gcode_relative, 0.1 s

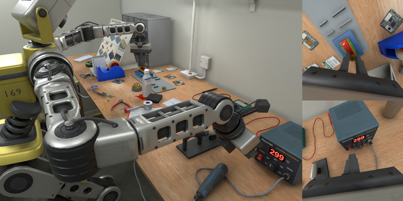R 455 -562 69, 63 -11 -77, -17 -99 0, 0. L 552 270 65, 0 0 -100, -73 69 0, 19. Base. Camera 9 -834 460, 43 78 -46, 87 -49 -2

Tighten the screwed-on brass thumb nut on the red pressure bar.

T2 G91 G1 X0.3 Y0.8 Z-0.1 A0.0 B-0.1 C-11.8 S12.8
